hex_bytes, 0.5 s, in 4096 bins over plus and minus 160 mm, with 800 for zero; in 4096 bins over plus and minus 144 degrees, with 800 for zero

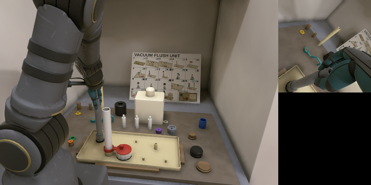R -163 349 685, 1 100 -1, -3 1 100, 15, tips 12 26 104, 18 52 105, 3 54 105. Base. Camera 541, 0 40 92, 100 0 0

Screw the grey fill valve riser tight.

7FF81B806800805B5EFED800800800800800800800800800800800800
